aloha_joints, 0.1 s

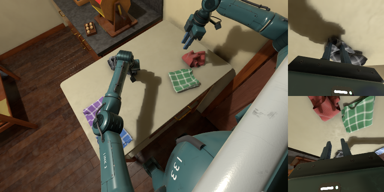R joints 88 66 -80 90 100 -84 -36, 506 -346 987, 15 27 -95, -87 50 0, 31. L joints 71 -9 -67 40 53 -72 16, 628 -74 856, 31 -17 -94, 50 87 1, 26. Torso joints 368. Base. Camera 153 85 1505, 41 -17 -90, -56 -83 -9
[1.247, -0.162, -1.177, 0.692, 0.922, -1.249, 0.273, 0.24, 1.533, 1.149, -1.389, 1.569, 1.739, -1.463, -0.632, 0.28, 0.368, 0.000, 0.000, 0.000]

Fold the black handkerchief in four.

[1.242, -0.165, -1.178, 0.684, 0.920, -1.241, 0.270, 0.24, 1.533, 1.150, -1.389, 1.569, 1.738, -1.463, -0.632, 0.28, 0.368, 0.000, 0.000, 0.000]
